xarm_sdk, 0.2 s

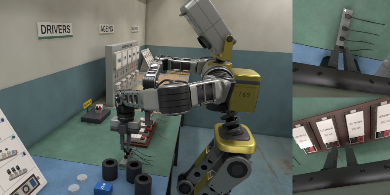R 358 9 77, 1 -1 -100, 0 -100 1, 20. L 392 285 75, 0 0 -100, -100 0 0, 13. Base. Camera 148 1097 545, 19 -94 -29, -98 -21 4
right.set_servo_cartesian([358.3, 9.0, 77.2, 179.7, -0.3, 0.0])
right.set_gripper_position(153)
left.set_servo_cartesian([391.7, 284.5, 75.1, -180.0, 0.2, -89.9])
left.set_gripper_position(99)
base.move(0.0, 0.0, 0.0)

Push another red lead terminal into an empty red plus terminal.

right.set_servo_cartesian([366.2, -39.4, 85.2, 179.7, -0.2, -0.1])
left.set_servo_cartesian([384.4, 240.1, 94.5, -180.0, 0.1, -89.9])
left.set_gripper_position(0)
base.move(0.1, 0.0, 0.0)
